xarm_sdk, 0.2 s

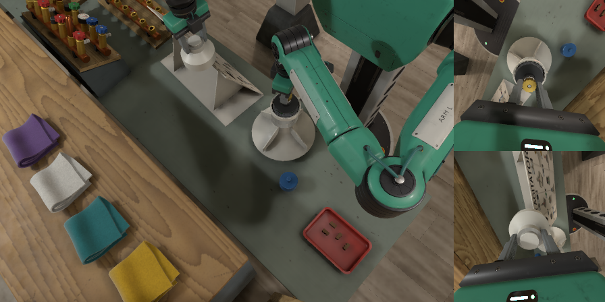R 446 -313 362, -1 1 -100, -100 8 1, 51. L 349 -50 264, 0 0 -100, 93 36 0, 28. Camera 757 266 1076, -19 -35 -92, -72 68 -11
right.set_servo_cartesian([446.0, -312.6, 362.3, 179.4, 0.4, -94.4])
right.set_gripper_position(395)
left.set_servo_cartesian([349.5, -50.0, 264.1, 179.9, -0.2, 110.9])
left.set_gripper_position(220)

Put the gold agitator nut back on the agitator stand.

right.set_servo_cartesian([446.0, -312.3, 362.7, 179.4, 0.3, -94.4])
right.set_gripper_position(319)
left.set_servo_cartesian([349.8, -48.7, 263.5, 180.2, -0.4, 80.7])
left.set_gripper_position(0)
